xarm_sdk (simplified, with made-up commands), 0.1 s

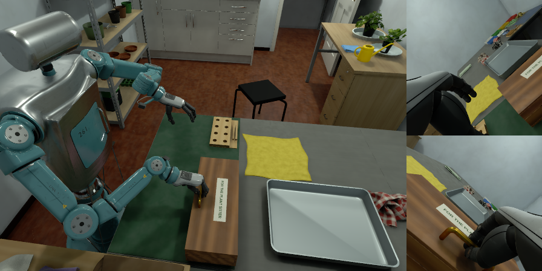R 583 -93 109, 35 0 -94, 94 0 35, 0, tips 14 42 123, 22 51 125, 4 49 124. L 466 160 260, 28 0 -96, -96 0 -28, 76, tips 15 -2 124, 21 -92 126, 4 -92 125. Base. Camera 666 -685 927, -10 75 -66, 99 13 0
right.set_servo_cartesian([582.5, -93.4, 109.0, 159.8, -0.2, 89.9])
right.set_gripper_position(0)
right.move_thumb(14.0, 42.0, 122.8)
right.move_index(21.8, 51.0, 125.5)
right.move_middle(4.0, 49.1, 123.5)
left.set_servo_cartesian([465.8, 160.5, 260.1, -163.7, -0.2, -90.0])
left.set_gripper_position(669)
left.move_thumb(14.9, -1.6, 124.0)
left.move_index(21.2, -92.1, 125.5)
left.move_middle(4.2, -92.2, 125.2)
base.move(0.0, 0.0, 0.0)

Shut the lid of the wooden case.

right.set_servo_cartesian([582.6, -93.5, 108.4, 159.7, -0.3, 89.9])
right.move_thumb(15.1, 59.0, 115.7)
right.move_index(19.3, 35.0, 118.3)
right.move_middle(4.4, 45.9, 121.7)
left.set_servo_cartesian([465.3, 160.5, 260.4, -163.6, -0.2, -90.0])
left.set_gripper_position(672)
left.move_thumb(15.0, -1.4, 124.0)
left.move_index(21.1, -92.3, 125.5)
left.move_middle(4.2, -92.4, 125.2)
